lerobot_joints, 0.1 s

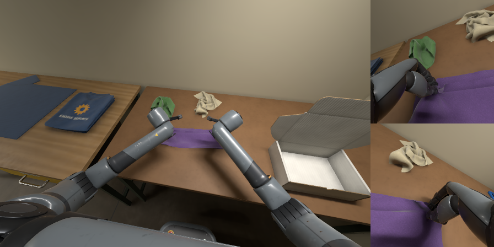R joints 23 17 -34 91 0 -79 62, 614 -122 28, -3 9 -100, 94 -35 -6, 0, tips 16 34 124, 24 51 124, 6 50 126, -13 47 121. L joints 19 33 -36 101 9 -77 74, 591 178 28, 0 -17 -98, -89 -44 7, 0, tips 14 -37 125, 24 -51 125, 6 -51 126, -13 -48 121. Torso joints 713. Base. Head 9 49. Camera 127 11 625, 65 10 -75, 15 -99 0
{"right_j1.pos": 23.3, "right_j2.pos": 17.3, "right_j3.pos": -34.2, "right_j4.pos": 91.0, "right_j5.pos": 0.0, "right_j6.pos": -79.3, "right_j7.pos": 62.3, "right_grip.pos": 0, "right_thumb_x.pos": 15.9, "right_thumb_y.pos": 33.8, "right_thumb_z.pos": 124.0, "right_index_x.pos": 23.9, "right_index_y.pos": 51.2, "right_index_z.pos": 124.1, "right_middle_x.pos": 5.6, "right_middle_y.pos": 49.9, "right_middle_z.pos": 126.0, "right_ring_x.pos": -12.6, "right_ring_y.pos": 47.5, "right_ring_z.pos": 121.2, "left_j1.pos": 19.0, "left_j2.pos": 32.5, "left_j3.pos": -36.5, "left_j4.pos": 101.4, "left_j5.pos": 9.3, "left_j6.pos": -76.7, "left_j7.pos": 74.2, "left_grip.pos": 0, "left_thumb_x.pos": 14.4, "left_thumb_y.pos": -36.8, "left_thumb_z.pos": 124.8, "left_index_x.pos": 23.8, "left_index_y.pos": -50.8, "left_index_z.pos": 125.0, "left_middle_x.pos": 5.6, "left_middle_y.pos": -51.4, "left_middle_z.pos": 125.8, "left_ring_x.pos": -12.6, "left_ring_y.pos": -47.8, "left_ring_z.pos": 121.0, "t1.pos": 713.0, "forward.pos": 0.0, "left.pos": 0.0, "turn_left.pos": 0.0, "pan.pos": 8.6, "tilt.pos": 48.8}

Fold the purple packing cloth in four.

{"right_j1.pos": 23.9, "right_j2.pos": 15.9, "right_j3.pos": -34.6, "right_j4.pos": 89.4, "right_j5.pos": -3.4, "right_j6.pos": -81.1, "right_j7.pos": 66.5, "right_grip.pos": 0, "right_thumb_x.pos": 18.2, "right_thumb_y.pos": 53.2, "right_thumb_z.pos": 117.4, "right_index_x.pos": 22.8, "right_index_y.pos": 43.0, "right_index_z.pos": 120.7, "right_middle_x.pos": 5.6, "right_middle_y.pos": 42.8, "right_middle_z.pos": 122.3, "right_ring_x.pos": -13.1, "right_ring_y.pos": 47.4, "right_ring_z.pos": 121.2, "left_j1.pos": 20.3, "left_j2.pos": 30.6, "left_j3.pos": -37.9, "left_j4.pos": 99.6, "left_j5.pos": 4.9, "left_j6.pos": -81.4, "left_j7.pos": 80.6, "left_grip.pos": 0, "left_thumb_x.pos": 19.1, "left_thumb_y.pos": -62.2, "left_thumb_z.pos": 115.4, "left_index_x.pos": 22.8, "left_index_y.pos": -37.9, "left_index_z.pos": 119.9, "left_middle_x.pos": 5.6, "left_middle_y.pos": -43.4, "left_middle_z.pos": 121.8, "left_ring_x.pos": -13.1, "left_ring_y.pos": -48.3, "left_ring_z.pos": 121.0, "t1.pos": 713.0, "forward.pos": 0.0, "left.pos": 0.0, "turn_left.pos": 0.0, "pan.pos": 8.7, "tilt.pos": 48.8}
